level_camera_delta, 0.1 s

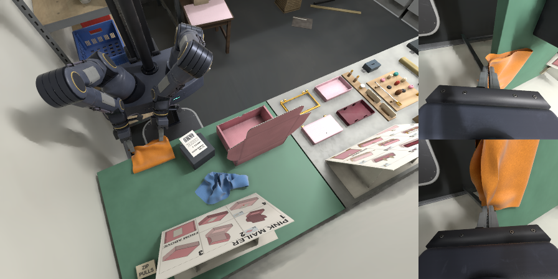R -396 915 418, 13 87 -48, 38 -49 -79, 2. L -264 917 475, -14 81 -56, 38 -48 -79, 2. Base. Camera 1754, -3 89 45, 100 3 0

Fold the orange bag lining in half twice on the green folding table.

R500496498502500501540 L501496499501500501540 B500500500
